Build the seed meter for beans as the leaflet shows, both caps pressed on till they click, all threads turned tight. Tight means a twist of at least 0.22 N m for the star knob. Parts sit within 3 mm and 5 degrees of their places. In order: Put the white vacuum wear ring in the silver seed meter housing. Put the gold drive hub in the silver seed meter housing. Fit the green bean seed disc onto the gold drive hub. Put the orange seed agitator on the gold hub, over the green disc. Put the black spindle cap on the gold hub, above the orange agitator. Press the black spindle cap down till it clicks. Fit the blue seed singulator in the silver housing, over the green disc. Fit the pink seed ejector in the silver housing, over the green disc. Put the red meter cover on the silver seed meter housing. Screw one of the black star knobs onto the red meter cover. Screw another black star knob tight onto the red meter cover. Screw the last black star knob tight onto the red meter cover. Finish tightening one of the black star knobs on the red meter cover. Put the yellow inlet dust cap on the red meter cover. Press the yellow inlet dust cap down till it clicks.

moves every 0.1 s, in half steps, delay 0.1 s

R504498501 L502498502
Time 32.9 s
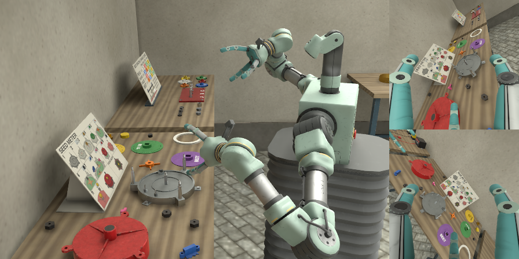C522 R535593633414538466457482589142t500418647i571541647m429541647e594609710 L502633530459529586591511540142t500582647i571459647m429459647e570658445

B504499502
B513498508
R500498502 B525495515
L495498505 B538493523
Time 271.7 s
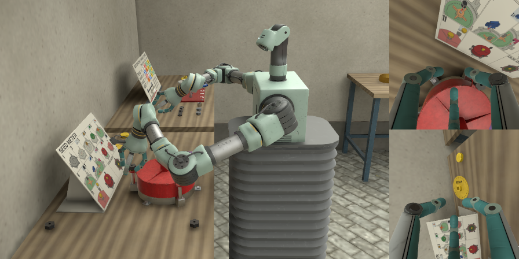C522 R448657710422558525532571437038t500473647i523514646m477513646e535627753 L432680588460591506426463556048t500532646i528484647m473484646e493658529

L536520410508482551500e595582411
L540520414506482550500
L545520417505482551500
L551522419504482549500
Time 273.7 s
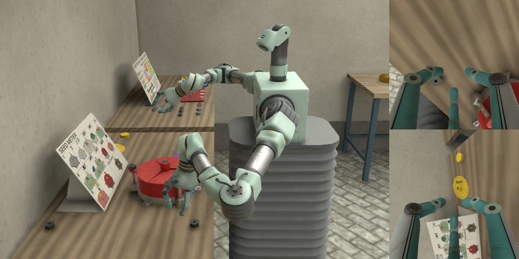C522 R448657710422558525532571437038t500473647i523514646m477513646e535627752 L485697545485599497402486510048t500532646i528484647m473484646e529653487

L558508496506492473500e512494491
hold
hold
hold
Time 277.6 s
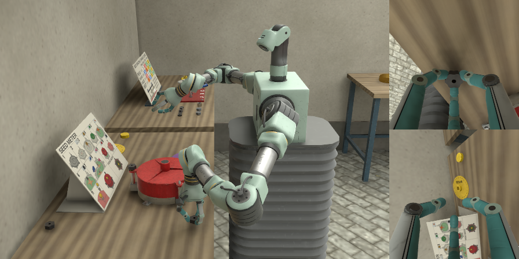C522 R448657710422558525532571437038t500473647i523514646m477513646e535627752 L494705545500600500400500494025t500520646i518490646m482490646e532655486

L491446504500408500500e469458501
L487448506500404500500t500477487i471518479m529516480e472464500
L484448507500402500500t500474484i468519475m532518476
L482450508500402500500t500471482i465521471m535520472
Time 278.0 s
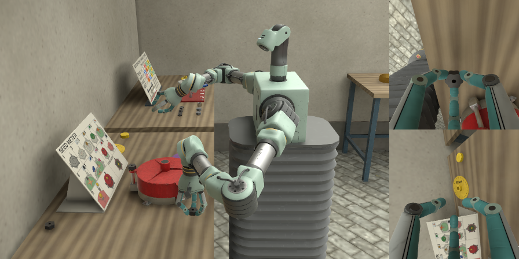C522 R448657710422558525532571437038t500473647i523514646m477513646e535627752 L493697546500600500413500450025t500520646i518490646m482490646e528649486

L481450510500402500500
L478452510500402500500
L476452514500402500500
L473454515500400500500
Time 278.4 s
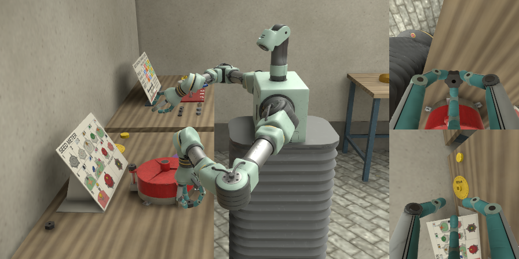C522 R448657710422558525532571437038t500473647i523514646m477513646e535627752 L489690547500600500448500415024t500519645i518490646m482490645e523642487

L471456518500400500500
L469460522500400500500
L466464527502402501500
L467470529502402501500e458474529
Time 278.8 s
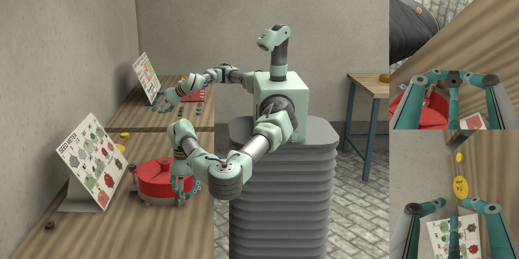C522 R448657710422558525532571437038t500473647i523514646m477513646e535627752 L485684550500600500497500400024t500519645i518490646m482490645e517635489

L467474534500402500500
L470478536500402500500
L473480540500402500500
L479484541499402502500
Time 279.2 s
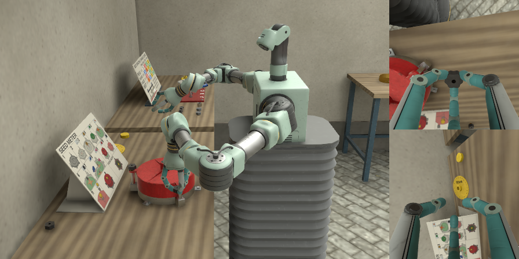C522 R448657710422558525532571437038t500473647i523514646m477513646e535627752 L480681555500600500546500411024t500519645i518490646m482490645e511631494

L481486545499402502500
L488488546500402500500
L491490548502402501500e462476538
L496490551502402501500
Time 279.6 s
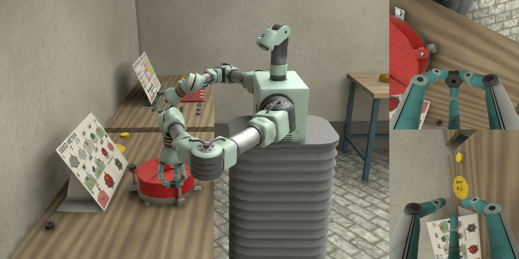C522 R448657710422558525532571437038t500473647i523514646m477513646e535627752 L477679562500600500583500444024t500519645i518490646m482490645e505626499

L501492551502400501500
L508494555502402501500
L512496555502400501500
L517496558500402500500
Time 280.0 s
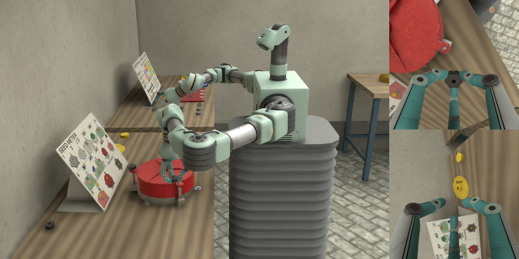C522 R448657710422558525532571437038t500473647i523514646m477513646e535627752 L476678570500600500600500492024t500519645i518490646m482490645e500621504

L522496559500404500500
L524496555500414500500e468472548
L524498546500426500500e473478542
L519498532500450500500e482490527
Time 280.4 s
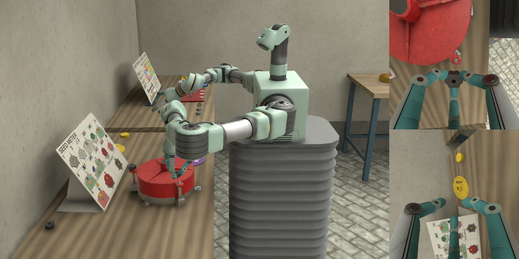C522 R448657710422558525532571437038t500473647i523514646m477513646e535627752 L479678578500600500592500539024t500519645i518490646m482490645e495616511

hold
L506496506502488501500t500477487i471519478m530517478
Lt500481490i475517483m526515483
hold
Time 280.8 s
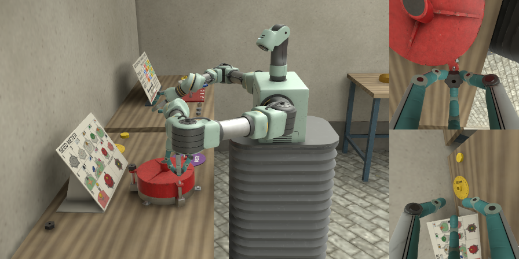C522 R448657710422557525532571437038t500473647i523514646m477513646e535627752 L481678582500600500584500554024t500519645i518490646m482490645e494615512

L501498498
L501502498
L502520497
L502538497
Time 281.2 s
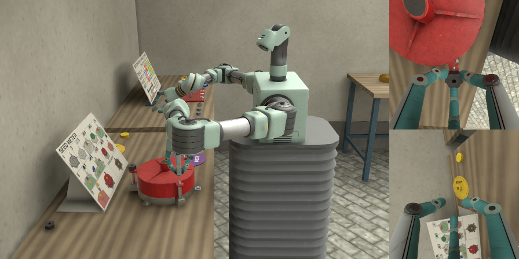C522 R448657710422558525532571437038t500473647i523514646m477513646e535627752 L481679582500600500584500554025t500520645i518490646m482490646e494616512

L503544495
L502540497
L502530497
L501522498500506500500
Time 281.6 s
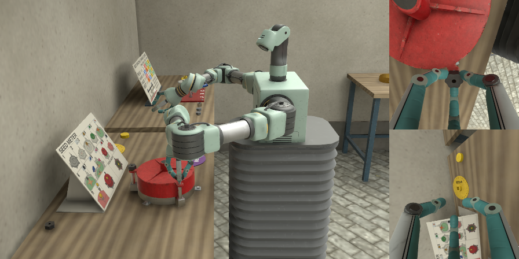C522 R448657710422558525532571437038t500473647i523514646m477513646e535627752 L481685581500600500584500554025t500520645i518490646m482490646e494620512

L503514499500542500500
L503508499500582500500
L504502498500618500500e502542501
L502502497500636500500t500477487i471518479m529516480
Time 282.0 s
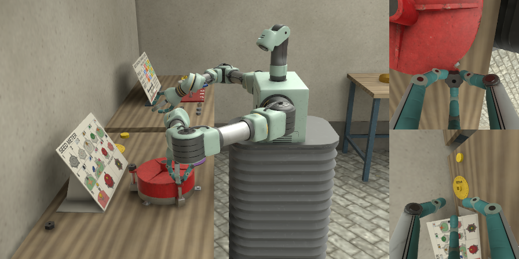C522 R448657710422558525532571437038t500473647i523514646m477513646e535627752 L481687581500600500596500527025t500520645i518490646m482490645e494623512

L502502497500644500500t500474485i468519475m532518476
L502502497500648500500t500471482i465521471m534520472
L502502497500648500500e503544502
L501502498500648500500
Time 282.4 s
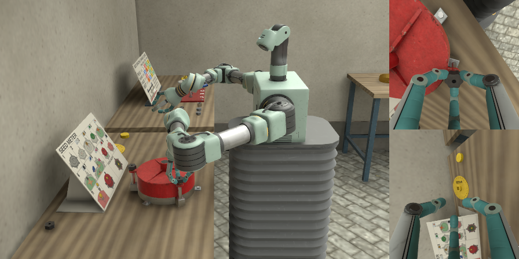C522 R448657710422558525532571437038t500473647i523514646m477513646e535627752 L481687581500600501589500455024t500520645i518490646m482490645e495629512

L501502498500648500500t500472483e503550506
L501502498499648502500
L501502498499648502500
L501502498499648502500e504548509
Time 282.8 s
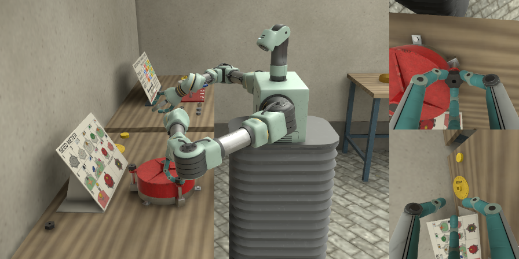C522 R448657710422558525532571437038t500473647i523514646m477513646e535627752 L481687581500600501534501406024t500520645i518490646m482490645e495636512

L501502498498648499500
L501502498498648499500e504552514
L503502499500648500500
L503502499500648500500
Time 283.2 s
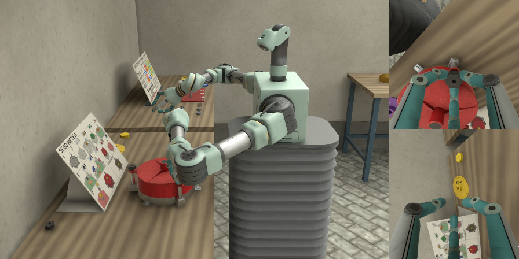C522 R448657710422558525532571437038t500473647i523514646m477513646e535627752 L480687581500600500461500408024t500520645i518490646m482490645e496642514

L503502499500650500500
L503502499499650502500
L503502499500650500500e503526511
L503502499500648500500e502516504
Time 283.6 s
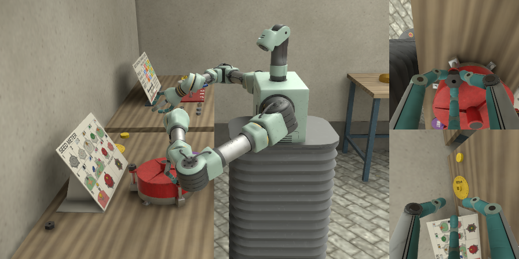C522 R448657710422558525532571437038t500473647i523514646m477513646e535627752 L480687581500600500408500461024t500520645i518490646m482490645e496647516

L504502498500648500500e502506501
L504502498500648500500
L504502498500648500500e502506501
L504502498500642500500
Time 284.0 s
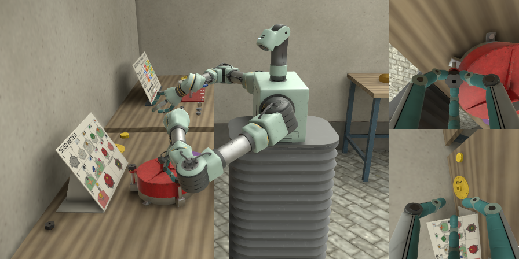C522 R448657710422558525532571437038t500473647i523514646m477513646e535627752 L480687581500600500406500534024t500520645i517490646m482490645e496648516

L504502498500606500500e501500498
L504502498500566500500
hold
hold
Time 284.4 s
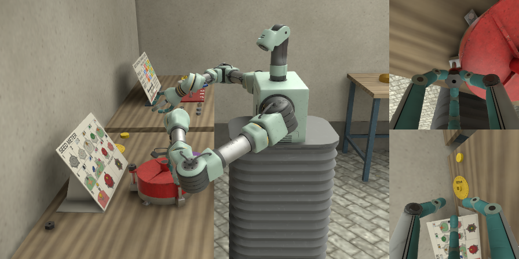C522 R448657710422558525532571437038t500473647i523514646m477513646e535627752 L480687581500600500431500572024t500520645i517490646m482490645e496648516

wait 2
Lt500478488i473517481m528515481
Lt500492497i490507495m510506495
Lt500501500i501500500m499500500
Lt500502500i501499500m498499500
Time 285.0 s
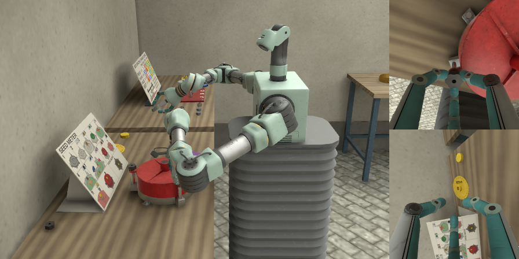C522 R448657710422558525532571437038t500473647i523514646m477513646e535627752 L481687581500600500432500573027t500521646i519490646m481490645e496647515

Lt500503500i502498500m498499500
Lt500503500i503498500m497498500
L501498498t500503500
Li503498500
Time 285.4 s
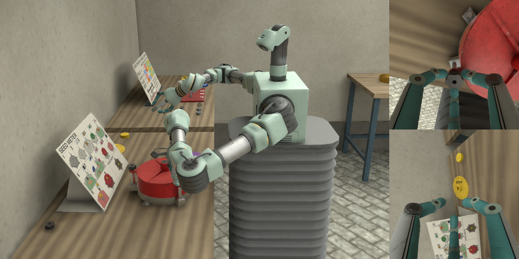C522 R448657710422558525532571437038t500473647i523514646m477513646e535627752 L481688581500600500432500573034t500525646i521488646m478488645e496648515

Lt500502500i503498500m498498500
Lt500502501m498498501
L503496499500492500500
L503494499500458500500t500502501
